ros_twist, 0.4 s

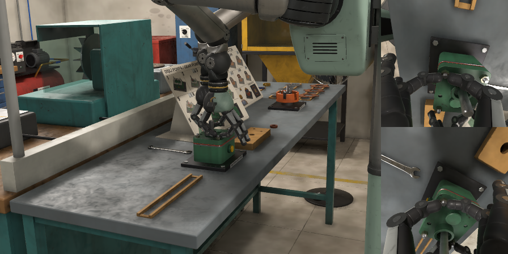R 460 -106 93, 1 0 -100, -86 -51 0, 7, tips 0 -14 129, 23 86 142, 0 11 130, -23 86 142. L 390 -7 92, 1 0 -100, 100 7 1, 7, tips 0 14 129, 23 -86 141, 0 -11 130, -23 -84 142. Base. Camera -187 1353 511, 43 -87 -25, -90 -43 -4

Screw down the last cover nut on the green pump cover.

right_twist: {linear: {x: 0.000, y: 0.000, z: 0.000}, angular: {x: 0.00, y: 0.00, z: 0.54}}
right_gripper: {position: 0.009}
right_thumb: {thumb_x: 0.000, thumb_y: -0.016, thumb_z: 0.009}
right_index: {index_x: 0.000, index_y: 0.003, index_z: -0.002}
right_middle: {middle_x: 0.000, middle_y: 0.021, middle_z: 0.010}
right_ring: {ring_x: 0.000, ring_y: 0.005, ring_z: -0.002}
left_twist: {linear: {x: 0.000, y: -0.003, z: 0.000}, angular: {x: 0.00, y: 0.00, z: 0.52}}
left_gripper: {position: 0.009}
left_thumb: {thumb_x: 0.000, thumb_y: 0.023, thumb_z: 0.012}
left_index: {index_x: 0.000, index_y: -0.007, index_z: -0.005}
left_middle: {middle_x: 0.000, middle_y: -0.029, middle_z: 0.016}
left_ring: {ring_x: 0.000, ring_y: -0.009, ring_z: -0.005}
cmd_vel: {linear: {x: 0.000, y: 0.000}, angular: {z: 0.000}}
